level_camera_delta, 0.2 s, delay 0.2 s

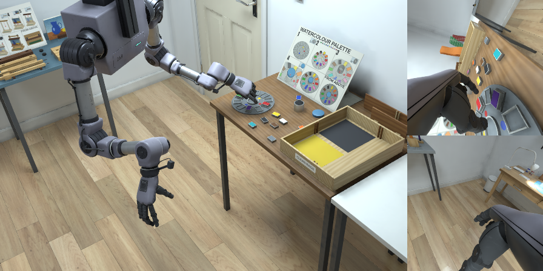R -241 1178 1118, 33 94 8, -48 24 -84, 96, tips 15 -12 123, 26 105 124, 5 106 125, -16 106 122, -40 102 103. L 128 1244 1877, 46 82 34, -71 11 70, 34, tips 15 -13 125, 23 -80 126, 5 -43 74, -11 -40 66, -27 -37 59. Base. Camera 1307, -5 61 79, 100 8 0

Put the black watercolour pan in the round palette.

R500500500500500500500t500500500i500500500m500500500r500500500l500500500 L538513422501522499501t500500500i500500500m500500500r500500500l500500499 B500500500
